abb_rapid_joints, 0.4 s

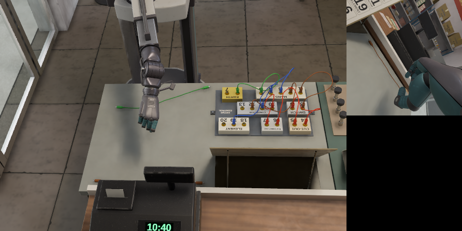R joints -15 83 122 -25 -37 10, 779 144 151, 24 -26 -93, 95 24 18, 12, tips 17 26 104, 17 70 106, 6 36 86, -8 32 79, -18 32 70. Torso joints 696. Base. Camera 1809 494 1484, -63 -15 -76, -13 99 -9
MoveAbsJ [-15.0,83.4,121.6,-25.4,-37.4,10.4], vmax, fine, tool0;
g_MoveTo 12.2;
Set_thumb [17.5,25.7,103.8];
Set_index [17.2,70.0,105.5];
Set_middle [6.3,35.9,86.4];
Set_ring [-8.4,31.7,78.6];
Set_little [-17.9,32.2,70.3];
Set_torso [696.3];
Set_base [0.0,0.0,0.0];

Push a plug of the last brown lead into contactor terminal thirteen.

MoveAbsJ [-10.8,82.6,170.6,-37.8,-38.4,11.2], vmax, fine, tool0;
g_MoveTo 12.4;
Set_thumb [17.4,25.5,103.8];
Set_index [16.9,70.1,105.5];
Set_middle [6.2,35.9,86.5];
Set_ring [-8.4,31.6,78.2];
Set_little [-17.6,32.5,70.4];
Set_base [0.1,0.1,0.0];
